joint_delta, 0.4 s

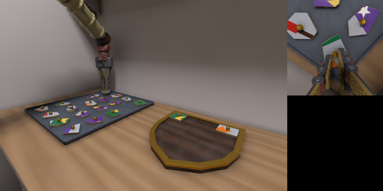R joints -7 69 12 40 0 59 -19, 847 94 47, 0 -1 -100, -44 90 -1, 11. Torso joints 339. Base. Camera 127 -460 265, 88 37 -29, 39 -92 1

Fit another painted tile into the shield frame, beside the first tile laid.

R565392552603505451664489 B500500500
